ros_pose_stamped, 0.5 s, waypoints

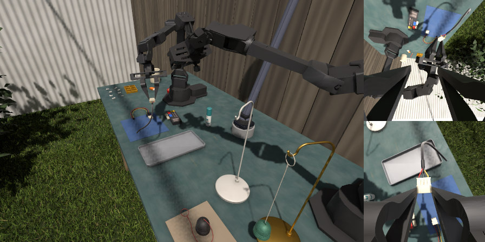R 345 -219 185, 11 36 -93, 92 -40 -5, 23. L 282 -103 336, 6 -80 -60, 100 9 -2, 44. Camera 619 479 526, -44 -73 -53, -85 52 -1
right_pose: {position: {x: 0.3446, y: -0.2187, z: 0.1850}, orientation: {x: -0.823, y: -0.535, z: -0.146, w: 0.125}}
right_gripper: {position: 0.0226}
left_pose: {position: {x: 0.2818, y: -0.1035, z: 0.3359}, orientation: {x: 0.600, y: 0.662, z: -0.309, w: 0.325}}
left_gripper: {position: 0.0440}

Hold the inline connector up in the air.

right_pose: {position: {x: 0.2928, y: -0.1762, z: 0.2773}, orientation: {x: -0.707, y: -0.684, z: -0.119, w: 0.132}}
right_gripper: {position: 0.0179}
